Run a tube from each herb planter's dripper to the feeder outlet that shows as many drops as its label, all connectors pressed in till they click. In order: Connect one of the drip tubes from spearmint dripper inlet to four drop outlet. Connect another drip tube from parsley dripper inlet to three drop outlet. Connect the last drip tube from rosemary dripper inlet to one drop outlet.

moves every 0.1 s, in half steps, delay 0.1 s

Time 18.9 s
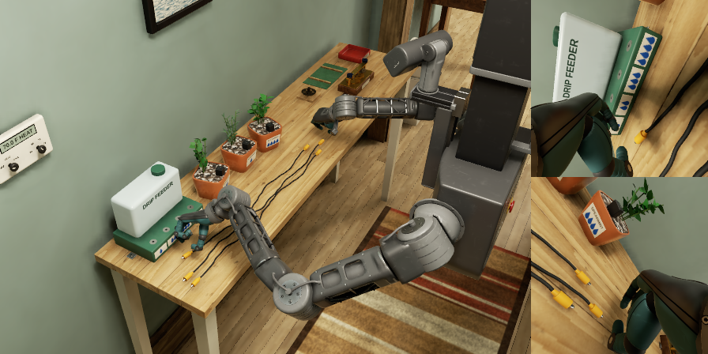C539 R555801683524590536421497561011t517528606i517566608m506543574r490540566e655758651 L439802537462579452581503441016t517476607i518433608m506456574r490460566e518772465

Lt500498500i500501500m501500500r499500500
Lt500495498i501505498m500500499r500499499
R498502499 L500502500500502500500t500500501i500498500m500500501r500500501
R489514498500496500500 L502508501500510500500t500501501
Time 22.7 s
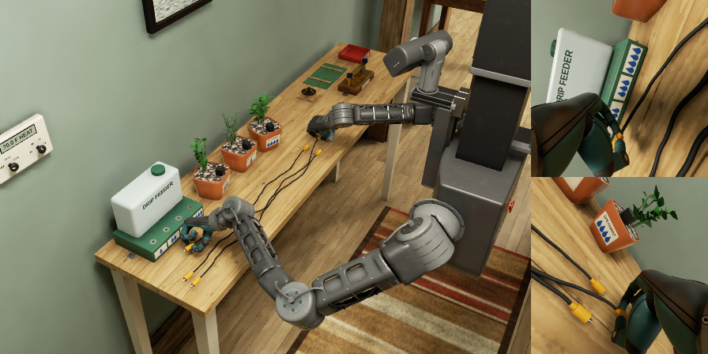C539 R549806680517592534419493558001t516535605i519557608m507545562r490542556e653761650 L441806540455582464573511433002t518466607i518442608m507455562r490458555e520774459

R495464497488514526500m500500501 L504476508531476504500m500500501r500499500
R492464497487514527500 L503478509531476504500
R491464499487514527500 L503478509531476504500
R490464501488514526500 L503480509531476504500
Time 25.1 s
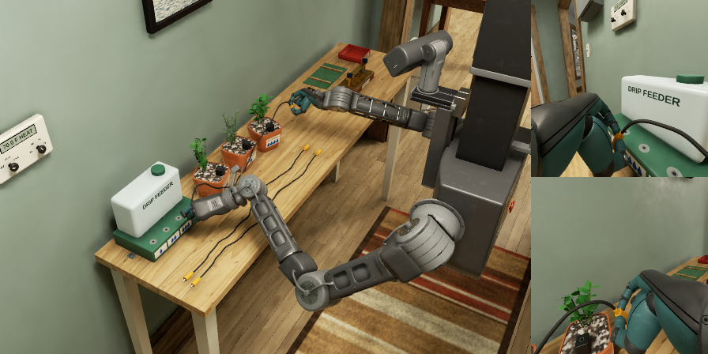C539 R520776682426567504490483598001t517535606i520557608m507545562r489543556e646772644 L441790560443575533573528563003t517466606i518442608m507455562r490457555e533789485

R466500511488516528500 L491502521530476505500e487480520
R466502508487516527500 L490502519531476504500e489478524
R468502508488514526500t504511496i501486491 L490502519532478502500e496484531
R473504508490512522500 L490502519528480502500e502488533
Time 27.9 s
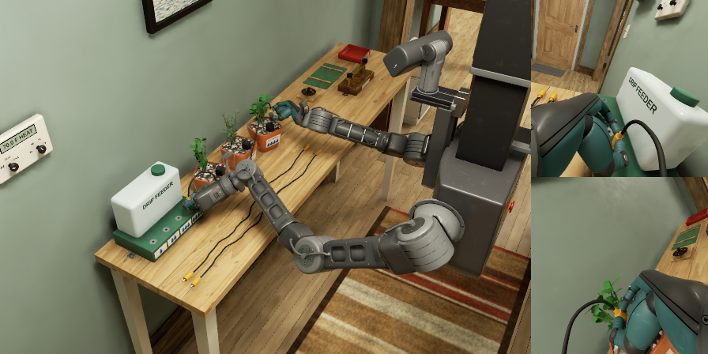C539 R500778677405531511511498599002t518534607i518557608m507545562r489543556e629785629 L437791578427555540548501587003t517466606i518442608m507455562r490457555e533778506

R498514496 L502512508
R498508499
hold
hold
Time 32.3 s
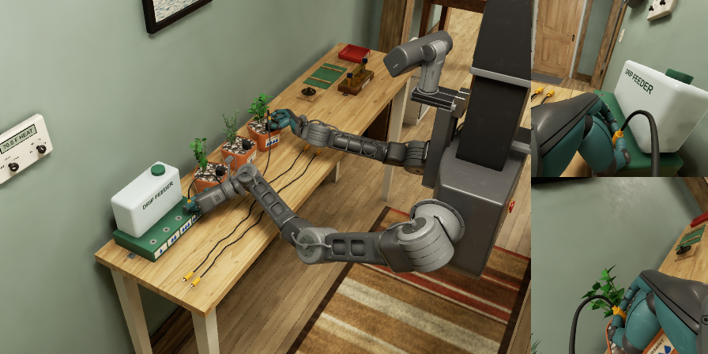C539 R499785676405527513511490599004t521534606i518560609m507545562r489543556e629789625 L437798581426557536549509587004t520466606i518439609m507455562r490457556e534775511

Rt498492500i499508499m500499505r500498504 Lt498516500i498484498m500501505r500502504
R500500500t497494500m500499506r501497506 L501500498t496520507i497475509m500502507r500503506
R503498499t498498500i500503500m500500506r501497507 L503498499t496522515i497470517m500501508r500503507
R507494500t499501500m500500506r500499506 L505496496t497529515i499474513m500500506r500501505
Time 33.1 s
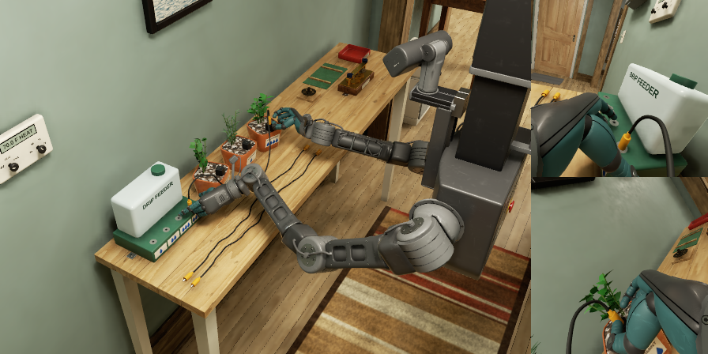C539 R505783675405528514511489599012t518528606i518566608m507543573r490540565e633790626 L442796578427558536549509586070t517511624i515396624m507457574r490460566e535780507

R535486497512488474500e546464547 L528484468479522491500
R526488498515486469500 L518484473476524489500
R521492497514486468500 L514488471474526488500
R522492496514486468500 L517488468473526490500
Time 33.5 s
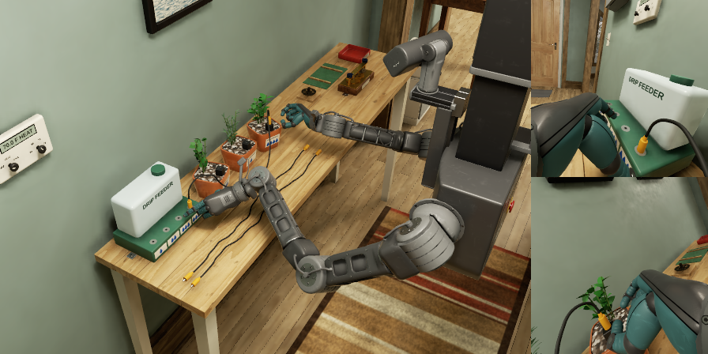C539 R512782674411544509500479598012t518528606i518566608m507543574r490540566e643785634 L447794572436568537563518576072t515512623i515394623m507457574r490460566e534786495

R522496496514486468500 L514488464473526490500
R521496497515486467500 L513488463474526488500
R521500497515486467500 L512488460474526488500
R521500497514486468500 L513486456474528488500
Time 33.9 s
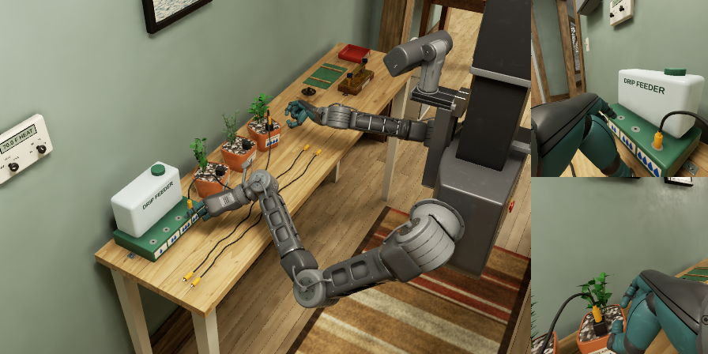C539 R517781673422562507485471595012t518528606i518566608m507543574r490540566e647777641 L451792565449579534577525559072t515512623i515394623m507457574r490460566e532788484

R522502496514486468500 L512488453474528488500
R522504496514486468500 L512490450474526488500
R521504497514486468500e508462520 L511490447473526490500e482486440
R521506497514486468500 L510490445474526488500
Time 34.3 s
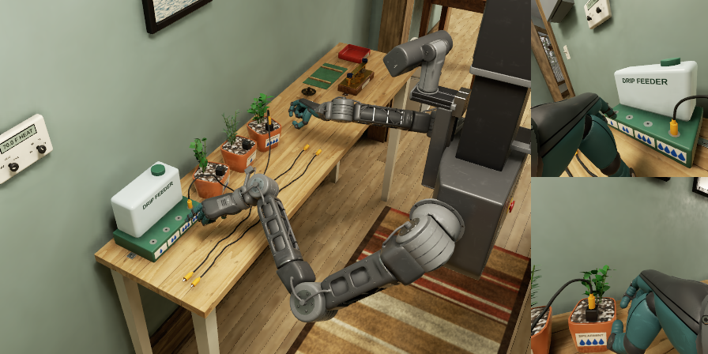C539 R522783673437577507469467589012t518528606i518566608m507543574r490540566e650770645 L454790555461588527588527538072t515512623i515394623m507457574r490460566e529787473

R519508496515486467500 L512490443474526488500
R521512494515486467500 L510490442474526488500
R521512497514488468500 L510492442474526488500
R521514497514488468500 L508494441474526488500
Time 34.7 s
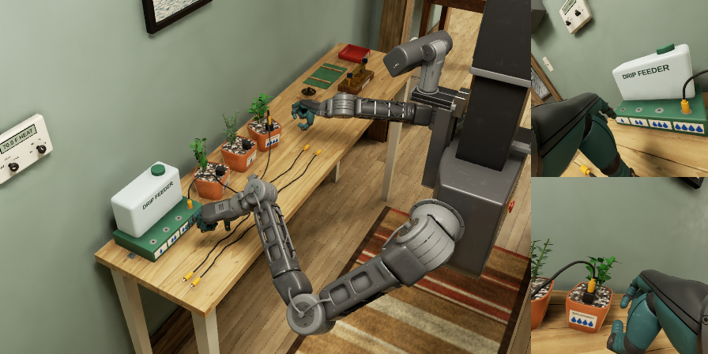C539 R527785672455589510453467582012t518528606i518566608m507543574r490540566e651764648 L457788542472595517596525516072t515512623i515394623m507457574r490460566e527784461

R518516498514486468500 L509496439474526488500
R517516497514486468500 L508496438473526490500
R517520497512486467500 L507496440474528488500
R514520497514486468500 L506498444474528488500
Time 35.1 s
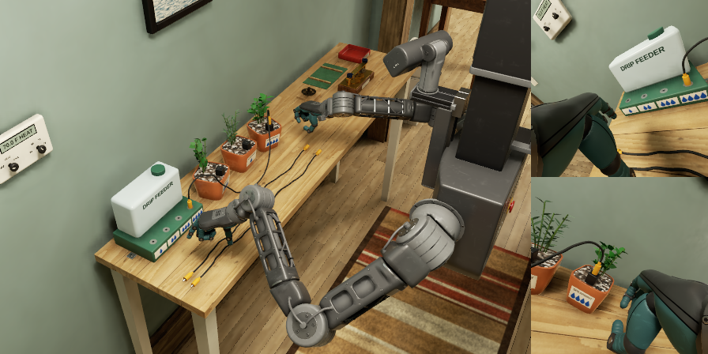C539 R532789672474595516439471574012t518528606i518566608m507543574r490540566e651761650 L459787530482598503598518494072t515512623i515394623m507457574r490460566e525779449

R513522499514486468500 L504500447474526488500e495466453
R513522499514488468500 L504504450474526488500
R510524499515488467500 L500504452474526488500
R506526499515486467500 L500506457473526490500
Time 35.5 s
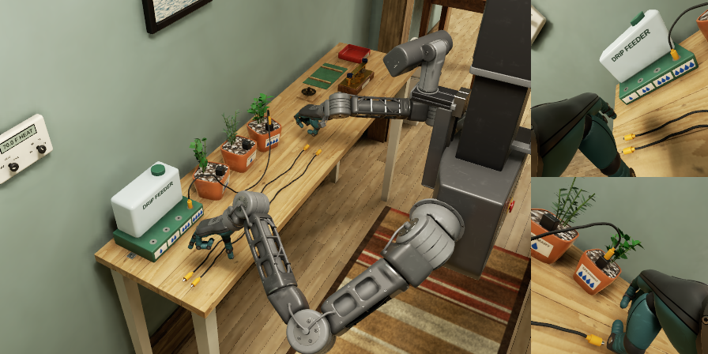C539 R535793672494597524427479565012t518528606i518566608m507543574r490540566e648760650 L460788518489599488596507473072t515512623i515394623m507457574r490460566e525773439

R502528501514486468500 L498508463473526490500
R500528500513486470500 L497512472474526488500
R499524502513488473500 L496512481476522489500
R496522502511490476500 L495510489481518492500
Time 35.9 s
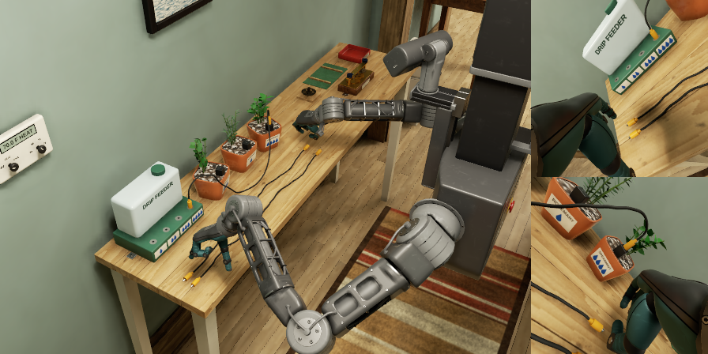C539 R537799672512593534418491556012t518528606i518566608m507543574r490540566e643759649 L460790510493596472589493455072t515512623i515394623m507457574r490460566e524768435

R495520504508494484500 L493512496487514494500
R494518506504496491500 L492512497493508496500
R496514502 L496510499497504498500
hold
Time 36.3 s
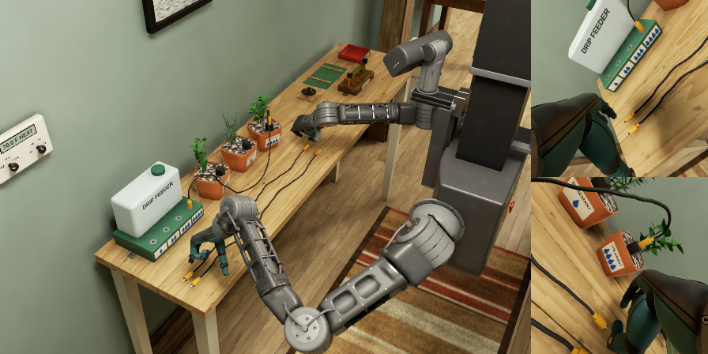C539 R536802673520590539415497552012t518528606i518566608m507543574r490540566e638760648 L458792509494593464585486449072t515512623i515394623m507457574r490460566e523767436

hold
hold
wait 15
L501512491500510500500
L501526484500518500500
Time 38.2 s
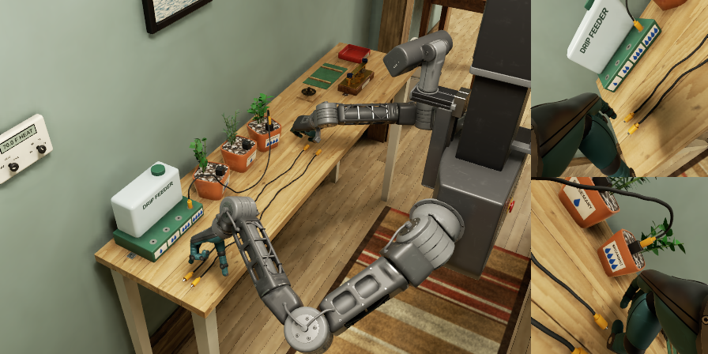C539 R536803673520590539415497552012t518528606i518566608m507543574r490540566e638760648 L458792509494593464584486448072t515512623i515394623m507457574r490460566e523767436

L501546484500516500500
L501558491
L499558497
L500548500
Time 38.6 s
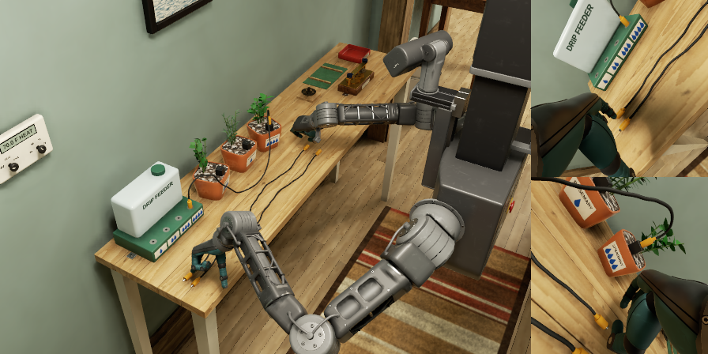C539 R536803673520590539415497552012t518528606i518566608m507543574r490540566e638760648 L458802507490593465580486441072t515512623i515394623m507457574r490460566e526768431

L500534500
L500522500
hold
hold
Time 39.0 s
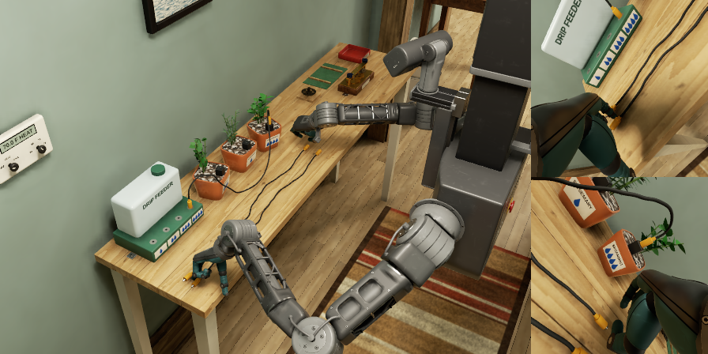C539 R536803673520590539415497552012t518528606i518566608m507543574r490540566e638760648 L458808507490593465580486441072t515512623i515394623m507457574r490460566e527770431

L500500500
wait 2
L494500506
L487500513
L481500521
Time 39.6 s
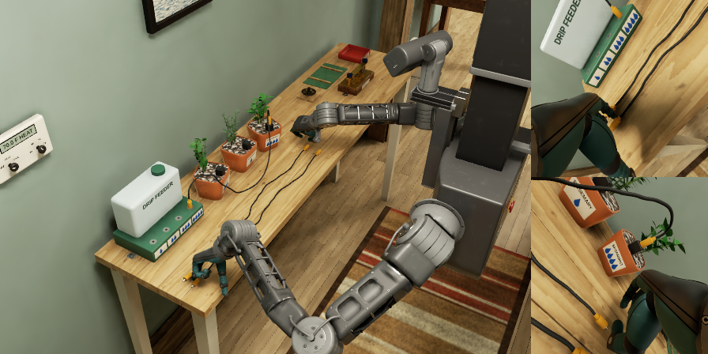C539 R536803673520590539415497552012t518528606i518566608m507543574r490540566e638760648 L458808507490593465580486441072t515512623i515394623m507457574r490460566e527770431

L477500523
L477500523
L480500520
L488498514
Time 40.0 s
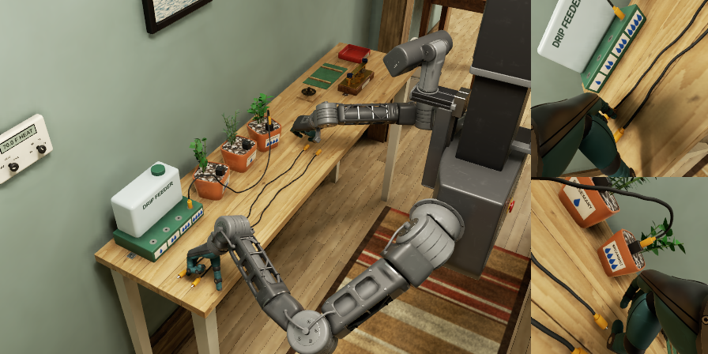C539 R536803673520590539415497552012t518528606i518566608m507543574r490540566e638760648 L453808512491593465580486441072t515512623i515394623m507457574r490460566e525772437

hold
R500500500 L500500500
hold
hold
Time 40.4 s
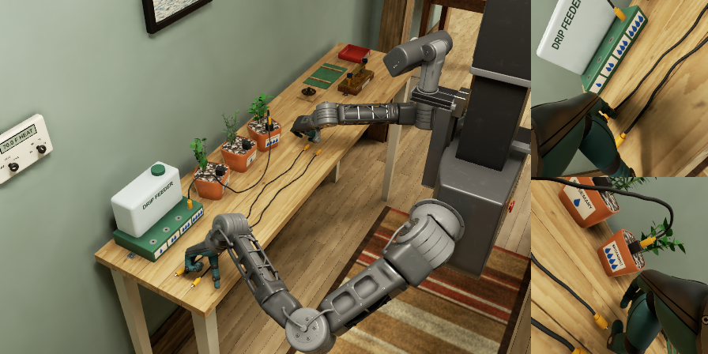C539 R536803673520590539415497552012t518528606i518566608m507543574r490540566e638760648 L452808513490593465580486441072t515512623i515394623m507457574r490460566e524772440

hold
hold
L497482501498500503500t500488501i500513502
L493466503496500507500t500484500i499519497
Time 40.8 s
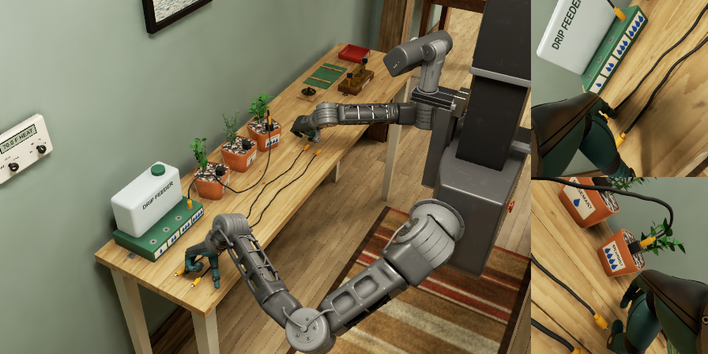C539 R536803673520590539415497552012t518528606i518566608m507543574r490540566e638760648 L452808513490593465580486441071t515512623i515395624m507457574r490460566e524772440

L484462509492502516500t500486497i500516494
L478472514489502524500t500489492i501515483
L472484520487502527500t501488484i501511486
L467494521488502526500t501489486i501510492
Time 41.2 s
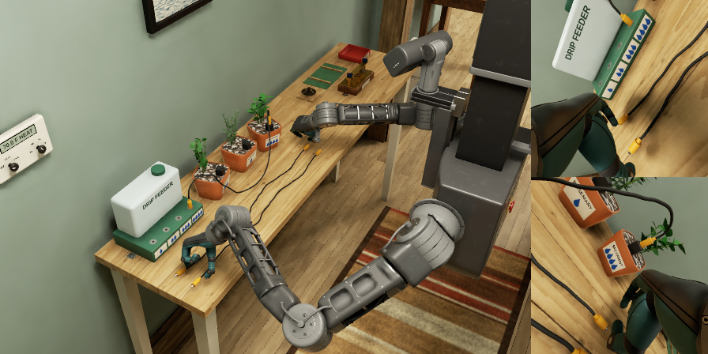C539 R536803673520590539415497552012t518528606i518566608m507543574r490540566e638760648 L448801515478589460580493441038t515492618i516421612m507457574r490460566e523771441

L461502522490500522500t501489491i501510498
L462506521492500519500t501490497i501505500
L469506518493500514500t501490499i501505500
L476506515495502511500t499500499i500503499
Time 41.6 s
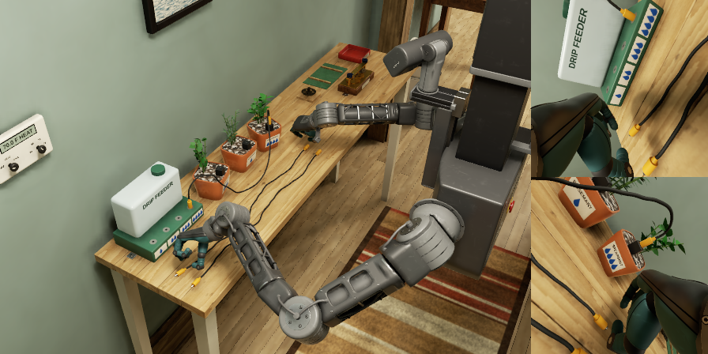C539 R536803674520590539415497552012t518528606i518566608m507543574r490540566e638760648 L441801519466582454581500441019t517477607i517431608m507457574r490460566e521772447

L481504511497502508500t500494497i502511495m500500498r500500498
L486504507498500506500t500499500i500501500m499500500r500500501
Lm500500501r500500501
Lt501499500i500501501m500500501r500500501
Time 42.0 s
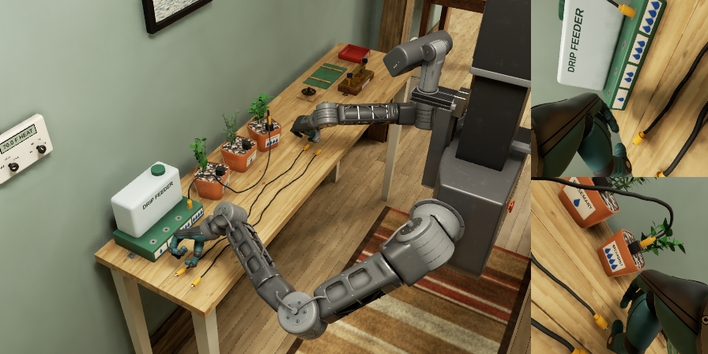C539 R536803673520590539415497552012t518528606i518566608m507543574r490540566e638760648 L437802521462579452580503441011t517473605i518436606m506457574r490460566e520773451

Lt501490496i502511495m500500497r500500497
Lt500497500i500502500m500500499r500500499
R500502500 L500502500500502500500t500502502i499494502m500500501r500500501
R501514503 L498510499500510500500
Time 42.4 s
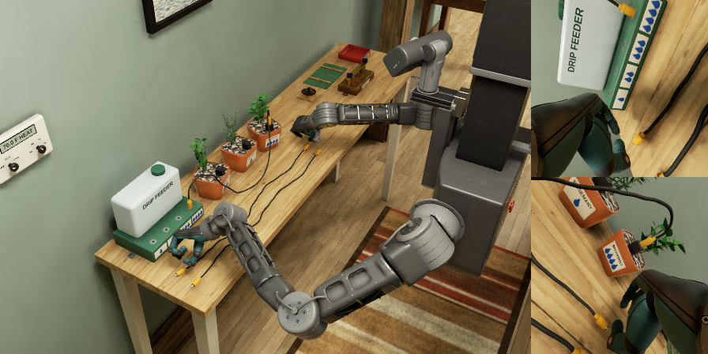C539 R536803674520590539415497552012t518528606i518566608m507543574r490540566e638760648 L437802521461579452580504440007t517469605i518438606m506457573r490460565e521773451

R499528504e500502500 L499518497500518500500i499496501
R501540503 L501530496500522500500
R499542502 L501540498500522500500e507498471
R499540502 L500540500500516500500e507500483
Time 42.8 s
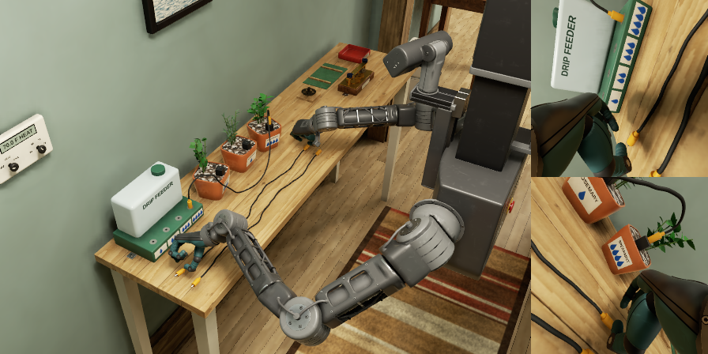C539 R536808674520590539415497552012t518528606i518566608m507543574r490540566e638761648 L436806521456579457573503431011t518472606i517434607m506457574r490460566e522773448

R499530502 L500536500
R500520500 L500528500
R502514501 L500520500
R500508500
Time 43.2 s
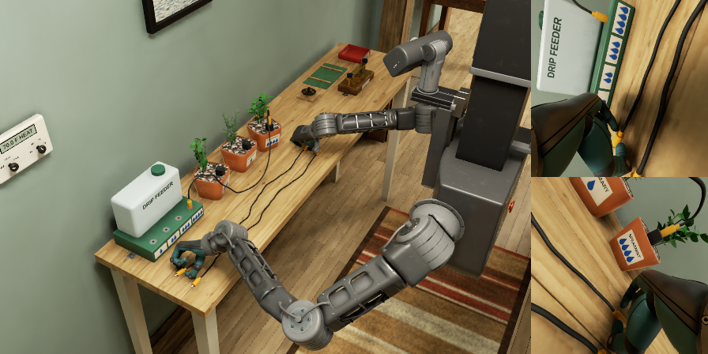C539 R536814674520590539415497552012t518528606i518566608m507543574r490540566e638763647 L436813521454579459569504428011t518472606i517434607m506457574r490460566e523774445

hold
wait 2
R502502497t500505500i500495500 Lt501495500i501505500
R505502496 L500504500
Ri500495500 Li501505500
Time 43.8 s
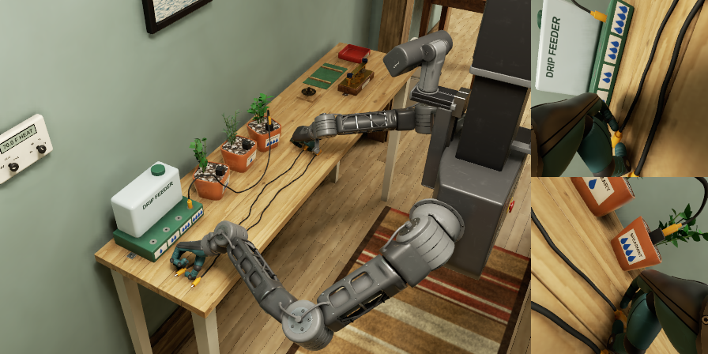C539 R536815674520590539415497552010t517529606i518565608m507543574r490540566e638763647 L436813521454579460569504428010t517471606i518435608m506457574r490460566e523774445

R504502498i501495500 Li500505500
R503504499t500501500i500495500
Rt500502500i500495500 Lt500498500i500502500
Rt500500499i500498499 Lt501498499i501503498m500500499r500500499
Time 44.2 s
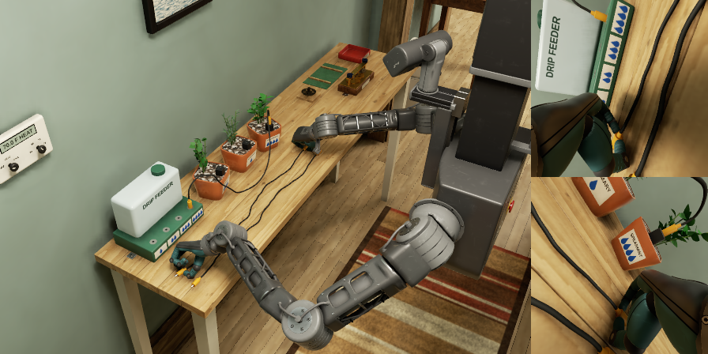C539 R536815674520590539415496552004t517533606i518559608m507543574r490540566e639763647 L436813521454579460569504428004t517467606i518440608m506457574r490460566e523774446

Rt501505497i501495497m500500498r500500498 Lt501494497i501507496m500500497r500500497
Rt502510495i502491494m500500497r500500497 L503506499t502490495i502511494
Rt502511495i502490495m500500497r500500497 Lm500500497r500500497
Rt501511495i502488494m500500497r500500497 Lt501489495i502512494m500500497r500500497
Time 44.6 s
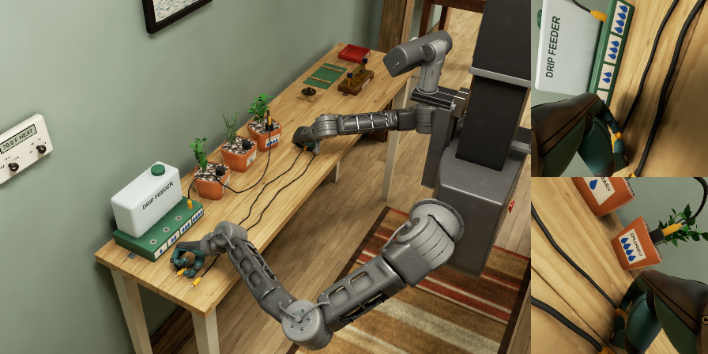C539 R536815674520590539415496552002t518534605i519558607m507544571r490540563e639763647 L436813521454579460569504428002t517466605i518441607m506457571r490460563e523774446

Rt501511495m500500497r500500497 Lm500500497r500500497
Rm500500497r500500497 Lt502489495m500500497r500500497
Rm500500497r500501497
Rt501514493i503486492m500500497r500501497 L503504499t502486493i503514492m500500497r500499497
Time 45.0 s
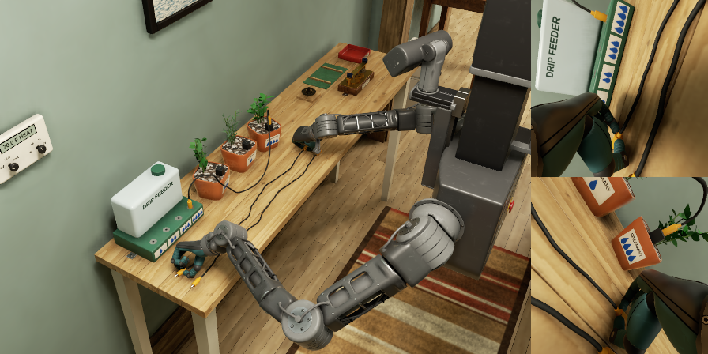C539 R536815674520590539415496552002t518534606i518558607m507544568r490540560e639763647 L436813521454579460569504428002t517466606i518441607m507457568r490460560e523774446

R504494493t503522487i505479486m500500497 L505492503t504478487i505521486m500500497
R506482487t503525484i505477483r500501498 L507476507500498500500t504476484i506523483
R504462479499500502500t503524484m500501498 L508464510507494500500i505523483m500499498r500499499
R498448474497502505500t502521487i504480486m500501498r500501498 L504462512515488503500t502479487i505519487m500499498r500499498
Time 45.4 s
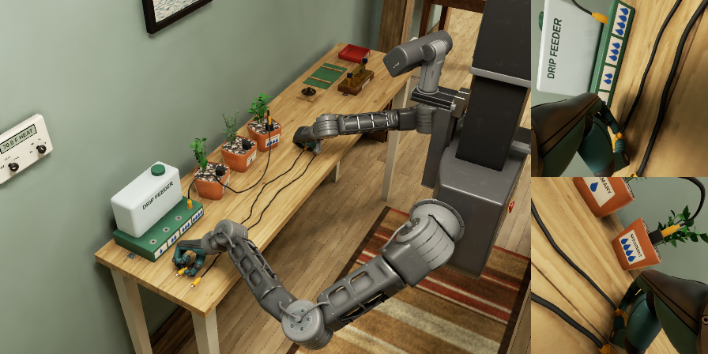C539 R537814672520590539415497552001t518534606i518558608m507544564r490541557e639763647 L437812521454579459569504428002t518466606i518442608m507456564r490459557e523774446

R494444472491504511500t502516491i503483490m500501497r500501498 L503466509524482504500t500484491i503515491m500499497
R496448473485506516500t501512493i502487492r500501499 L503470509528478504500t500489494i503512493m500499498r500499498
R493450474481508521500m500501499r500501500 L504474508531476504500r500499499
R490448472480508523500t502512494m500500501 L505476511531478504500m500500501r500499500
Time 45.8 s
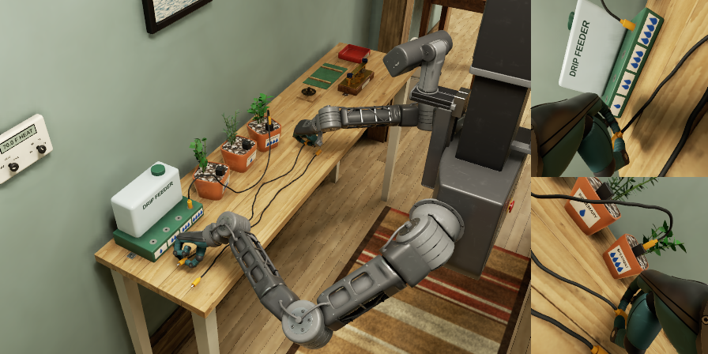C539 R536802666513594531417493555001t517535606i520557608m507545561r490543555e641761649 L438804524457584468578517440001t517465605i520442608m507455561r490457555e524775447

R484446470480508523500 L502478508531478504500
R481446468481508521500e498490503 L502478508529476503500
R476448467481508521500e493490503 L502480511529476503500
R472446467481508521500 L501480513530476505500
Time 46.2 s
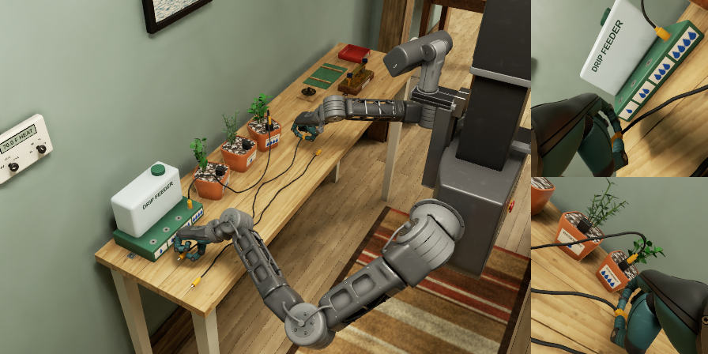C539 R533793660501598519421489560001t517535606i521557608m507545562r490543555e642760649 L439800526459589478585528456001t517465605i521442608m507455562r490457555e525777447

R467448466478508522500 L501484513530476505500
R464450464478506522500 L501484513531476504500
R461452465480506523500 L500484514531478504500e505512518
R459454463481508521500 L499484516531478504500t503489495r500500501
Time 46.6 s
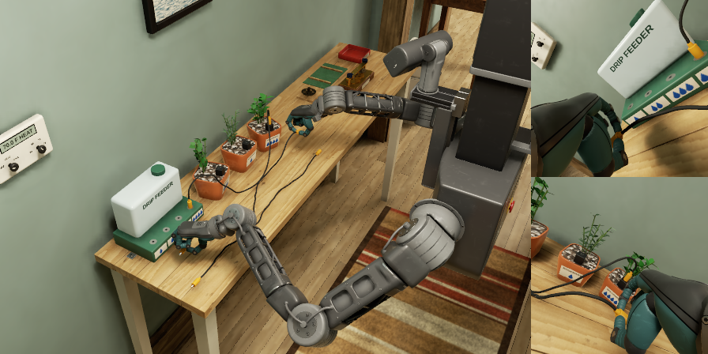C539 R526782653487599506426487566001t517535606i521557608m507545562r490543555e638759649 L439797529459591491590538478001t517465605i521442608m507455562r490457555e526781451

R455458463481508521500 L497486515530476505500
R451460462481508521500 L496488517531476504500
R447462465480508523500 L498490518529476503500
R444466465480508523500 L498492518529476503500
